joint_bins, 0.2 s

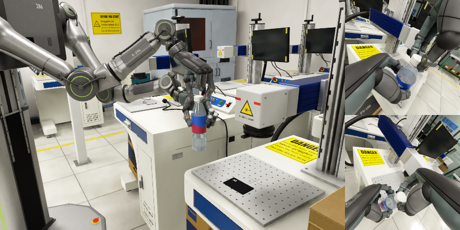R joints 52 -11 76 -21 -93 28, 790 -34 1031, 0 1 -100, 97 -23 -1, 23, tips 13 32 148, 28 73 149, 7 72 149, -12 48 74, -25 48 67. L joints 33 -6 73 30 -47 32, 791 -32 935, 15 -82 -56, -98 -18 -1, 45, tips 17 -22 148, 29 -84 149, 7 -86 149, -12 -51 67, -26 -50 61. Torso joints 824. Camera 907 -909 1236, -23 93 -29, 97 23 -3

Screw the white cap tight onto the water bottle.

133 124 118 111 122 155 16 130 134 125 128 125 127 128 125 127 128 128 127 128 128 127 128 128 128 128 128 128 68 128 128 128 128 128 128 128 128 128 128 128 128 128 128 128 128
